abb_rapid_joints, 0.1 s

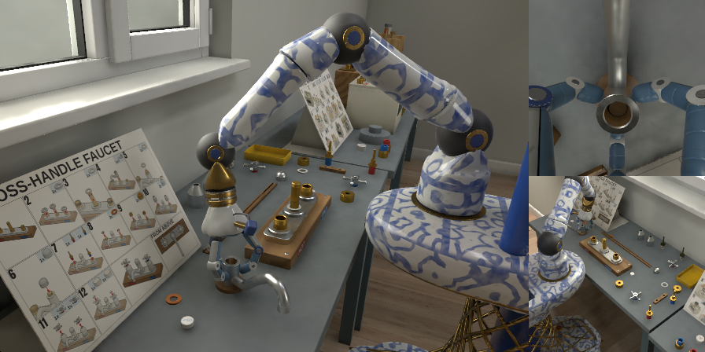R joints -28 51 9 87 8 49 -2, 446 327 26, -22 13 -97, 85 51 -12, 35, tips 0 -24 133, 23 13 133, -22 13 133. Torso joints 477. Base. Camera 127 1008 556, 33 -86 -38, -93 -37 5
MoveAbsJ [-27.5,51.0,9.2,86.9,8.2,49.0,-2.1], vmax, fine, tool0;
g_MoveTo 34.6;
Set_thumb [0.0,-24.3,133.0];
Set_index [22.7,13.2,132.9];
Set_middle [-21.7,13.1,132.9];
Set_torso [477.0];
Set_base [0.0,0.0,0.0];

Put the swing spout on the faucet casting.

g_MoveTo 17.6;
Set_thumb [0.0,-14.4,126.0];
Set_index [6.1,3.6,121.2];
Set_middle [-5.2,3.0,121.4];
Set_base [0.1,0.1,0.0];
